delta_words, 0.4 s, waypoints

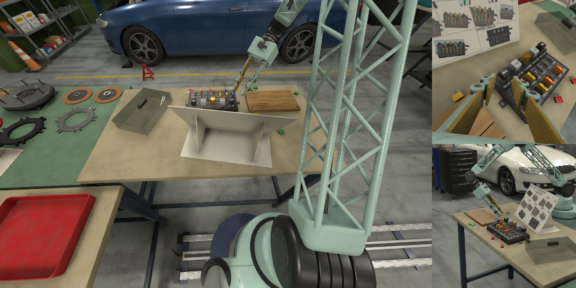R 130 468 699, -51 73 -45, -69 -5 72, 42. Camera 583, 0 82 58, 100 0 0

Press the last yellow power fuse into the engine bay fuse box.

R right 69 down 31 near 54 tipaway 2 ccw 26 tipright 3
